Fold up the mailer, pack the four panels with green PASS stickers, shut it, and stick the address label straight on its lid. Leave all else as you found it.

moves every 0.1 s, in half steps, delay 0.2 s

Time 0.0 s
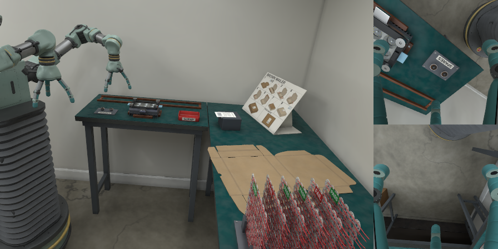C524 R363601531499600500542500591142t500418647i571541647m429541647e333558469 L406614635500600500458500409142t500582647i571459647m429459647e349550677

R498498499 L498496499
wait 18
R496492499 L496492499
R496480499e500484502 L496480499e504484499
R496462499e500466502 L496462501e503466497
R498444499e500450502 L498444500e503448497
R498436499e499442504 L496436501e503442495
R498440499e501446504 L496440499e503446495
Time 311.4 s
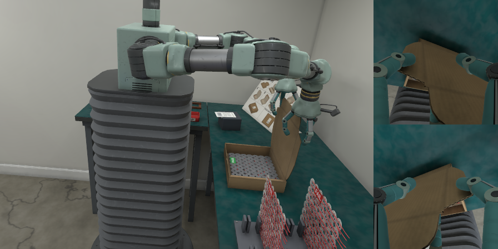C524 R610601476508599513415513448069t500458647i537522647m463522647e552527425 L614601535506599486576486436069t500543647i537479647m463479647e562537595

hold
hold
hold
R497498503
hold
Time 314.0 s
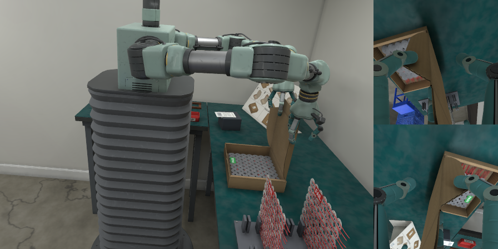C524 R608601476508599514408502538067t500458647i539517647m469524646e551528422 L612601537506599486597497525067t500543647i539483646m468476646e561541598

R490496537499482496500i496508500m492494500 L485496464501516498500i496491500m492506501
R489496531499468494500i495508499m491495500e510492524 L485496471501530496500m492506500
R488496526499462494500i493508499e509496520 L484496477501538494500i493492499m493504500
R486496520497458495500i491508499m494498500e506496515 L483496481501542494500i491492499m494502500
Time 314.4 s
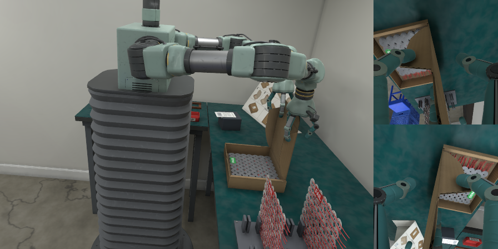C524 R607601481508599513406503535070t500458647i542520647m465519646e552528425 L610601532506599486598497522071t500543647i543481647m464480647e562541595

R484496518497456495500i489506499e505500511 L482496484503544493500i489493499
R483496516497454495500i488503499m500502500 L482494486503544493500i488496499m501497500
R483494516499454494500i488500499m503504500 L480494486503546493500i487499499m504496500
R481496517499454494500i488498499m504504501 L480496486501546494500i487501499m504496500
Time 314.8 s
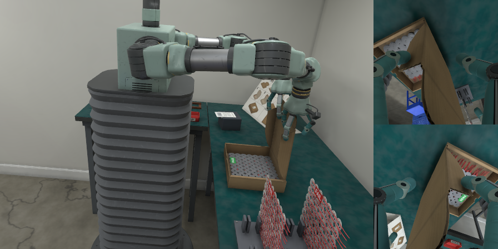C524 R605601484508599513401507511076t500458647i542528647m458517646e552526426 L608601529506599486600494497076t500543647i543473647m458483646e562540595

R481496515497454495500i487497499 L478496487501546494500i486503498
R483496516496454493500i486495499 L480496486501544494500i486504498
R484496518496456493500i486494499 L482496484503544493500i485505498
R490496527498456492500i485493498 L488496476503544493500i485506498
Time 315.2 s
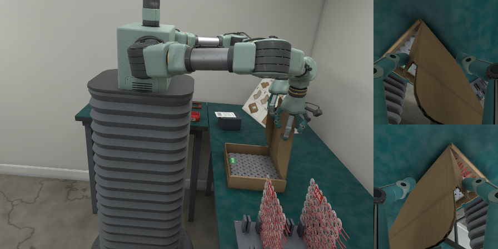C524 R603601486508599513402510484074t500458647i540529647m462521647e552525426 L606601528506599485595490471075t500543647i541471647m462479647e562539595

R495498532499458494500i485493498 L493496469503544493500i484507498
R502498534497456495500i486492498 L500496467503544493500i484508498
R506500527497456495500i489493498 L504498472503544493500
R509500520497456495500i492493498 L508498480501542494500i493509498
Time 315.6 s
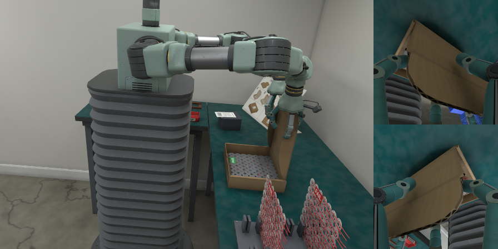C524 R601601490508599514409513460070t500457647i533527646m462521647e553525429 L604601524506599486584487447070t500543647i534473646m462479647e563537592

R510500516499462494500t500500499i494492498 L508500484501540494500i496509499
R507498511499472494500i497492499 L506498490501528496500i499509499
R504498507499482496500i499492499 L503498493501518496500i500508500
Ri501493500 Li501505500
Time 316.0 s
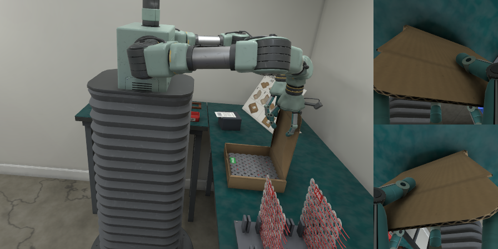C524 R603601492508599514421514440067t500457647i528525645m462521647e555525432 L606601521506599485569486429066t500543647i528476645m462479647e564537589

Ri503493500 Li503505500
Ri505494500 Li504505500
Ri506494500 Lt500500499i505505500
Ri507494501 Li507505500
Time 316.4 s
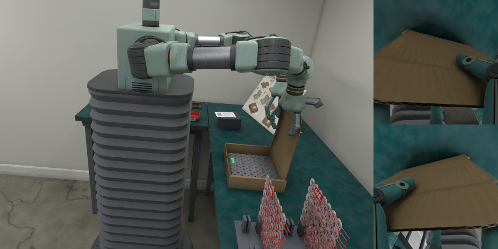C524 R604601493508599514424515436066t500457646i529522645m462521647e555525433 L606602521506599485566485427066t500543647i529478646m462479647e564537589

Ri508494501 Li508505500
Ri509494501 Lt500499500i509504501
Rt500501501i509495501 Lt500498500i509503501
Ri509496500
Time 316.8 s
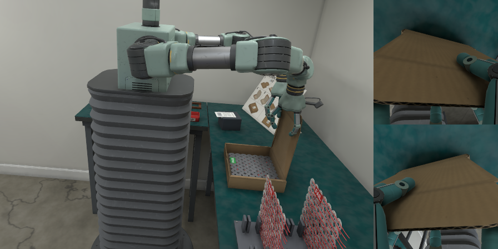C524 R604601493508599514424515436067t500456646i533520646m462521647e555526433 L606602521506599485566485427068t500544646i533480646m462479647e564537589

Ri510497500m499501500 Li508502500
R495494497500502500500t500492500i519503500m492505500 L496494501500500500500i509502500
R492488494500508500500t500481499i529509498m485509499 L493490504500494500500
R489464488500514502500t500470498i538515496m479512500 L490472509500488502500t500497500i509502500
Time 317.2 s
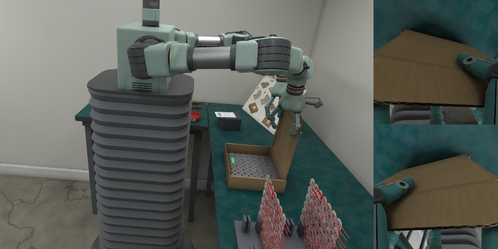C524 R604601493508599514424515437069t500456647i534520647m462521647e555526432 L606602521506599485566485427069t500544646i534480646m462479647e564537588

R489434486500516502500t500467496i541519491m477514499 L487448513500484502500t500496500i508501500e495480514
R489400486500516500500t500480500i537518488m480512500 L489418515498486500500i507500501
R491380490500516500500t500494501i513510496 L491396512498486500500t500497500i504500500
R512392497500522498500t500499502i492501505 L497392513498484499500t500496499i494502499m505502499
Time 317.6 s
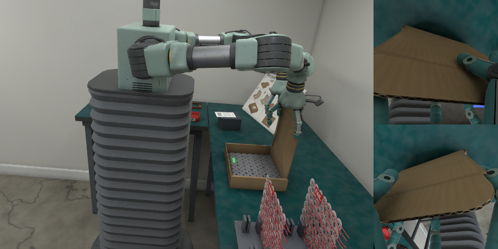C524 R603595492508599514419515443142t500421645i577538642m438536647e553520430 L605597522506599486572486432072t500544647i541479647m462479647e563533591

R541422507499532496500i484496509 L503400514498478499500t500501500i494499500m501500500
R575462515498540492500t500499500i487496507 L517426529496472499500
R600482524496542491500t500501500i493498503 L531452546494466499500
R603494529495542489500 L542474566492462500500i499499500
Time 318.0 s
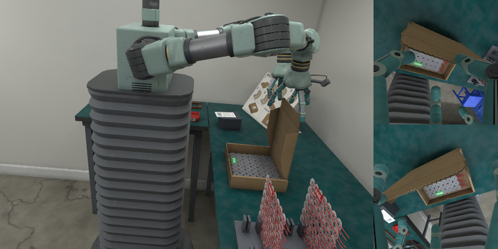C524 R606578491512599512412516456142t500417647i576542645m429541647e552512434 L605579524508598485579484441068t500541646i538480646m464479646e561523593

R594494531495544487500 L547484577489462498500
R567506529497544486500 L546486582487462499500m499500500
R539524528497544486500 L543488578487464499500
R517542521497538488500 L537490567490468500500
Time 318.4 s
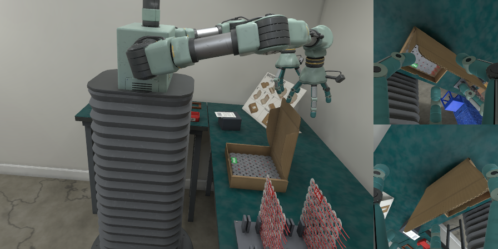C524 R625577495520598506404521480142t500418647i571541647m429541647e556514451 L613574535512598482590481461069t500543647i537479647m464479646e559523601

R505548513498530490500 L531492552492474502500
R499538504499518494500 L518496533496484501500
R496522499501508496500
L500498502
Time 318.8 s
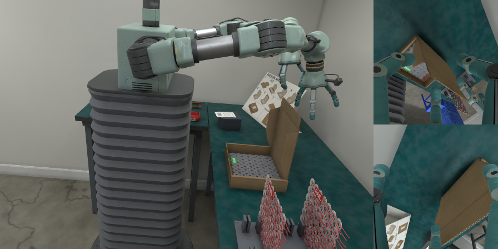C524 R629584499526596499404526501142t500418647i571541647m429541647e558519456 L620573547515596478596480480069t500543647i537478647m463479646e557525606

hold
R496496499500500500500
R496496499
hold
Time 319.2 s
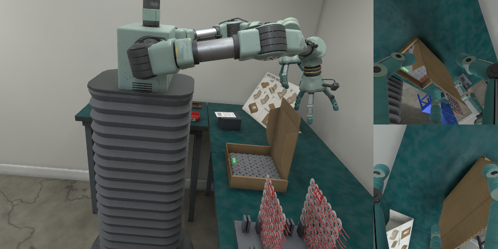C524 R629586499528596499404528503142t500418647i571541647m429541647e558519455 L621573548516596478596480481069t500543647i537478647m463479646e557525606

hold
hold
hold
R494498493 L495496495
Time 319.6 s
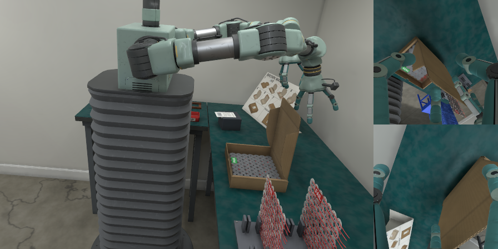C524 R629586499527596498404527503142t500418647i571541647m429541647e558519455 L621573548516596478596480481069t500543647i537478647m463479646e557525606

hold
hold
hold
R484494510500502500500 Lt500498500i498501500m501501500
R468492522 Lt500490500i491505500m509505500
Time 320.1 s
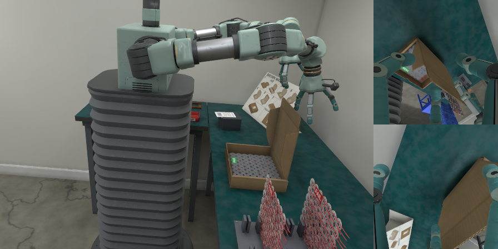C524 R629586499527596498404527503142t500418647i571541647m429541647e558519455 L621573548516596478596480481069t500543647i537478647m463479646e557525606

R443490538500504502500 Lt500496499i494503499m506503499
R422492543500504502500 Lt500484496i480512494m520511494
R406498539501504504500 L496500499t500495500i496503500m504502500
R397506526501502506500 L497504497i499501501m501501501
